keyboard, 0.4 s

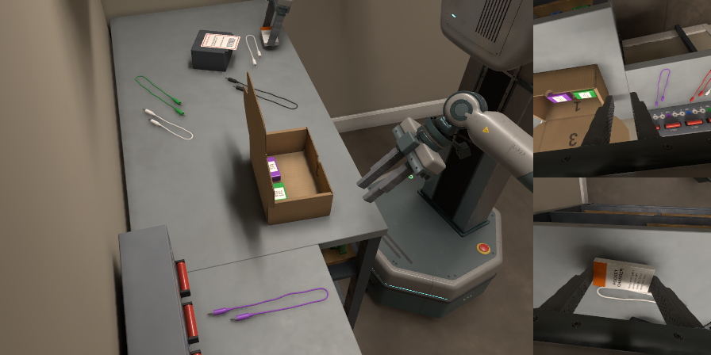R 14 950 1520, -26 97 -3, 14 0 -99, 98. L 224 825 707, -63 77 -13, 20 0 -98, 29. Base. Camera 983, 0 74 67, 100 -1 0

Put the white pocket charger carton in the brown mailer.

R> d5 r76 s45 x3
